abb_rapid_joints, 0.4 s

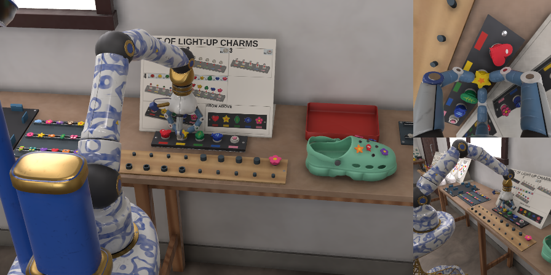R joints -4 45 -23 86 21 57 -25, 566 -95 22, -5 4 -100, 100 -1 -5, 30, tips 0 -24 133, 20 11 133, -19 11 132. Torso joints 450. Base. Camera -1129 -495 1236, 80 15 -58, 16 -99 -4
MoveAbsJ [-3.7,44.9,-22.9,86.1,21.0,56.9,-25.2], vmax, fine, tool0;
g_MoveTo 29.6;
Set_thumb [0.0,-23.5,132.5];
Set_index [20.3,10.6,132.8];
Set_middle [-18.7,11.3,132.1];
Set_torso [450.4];
Set_base [0.0,0.0,0.0];

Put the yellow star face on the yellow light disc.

MoveAbsJ [-3.5,43.6,-23.2,85.9,20.4,58.2,-25.3], vmax, fine, tool0;
g_MoveTo 38.1;
Set_thumb [0.0,-27.2,132.5];
Set_index [23.2,12.5,132.7];
Set_middle [-23.0,13.9,132.1];
